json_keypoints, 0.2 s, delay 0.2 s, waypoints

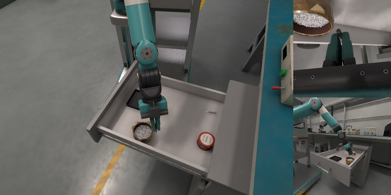R 805 142 85, 48 19 -86, -37 93 0, 5. Camera 1120 208 673, -59 -17 -79, -20 98 -6
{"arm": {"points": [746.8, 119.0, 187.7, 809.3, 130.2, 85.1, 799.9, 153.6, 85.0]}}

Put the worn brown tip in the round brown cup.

{"arm": {"points": [749.0, 86.3, 191.7, 809.7, 98.9, 88.4, 802.4, 117.5, 88.4]}}
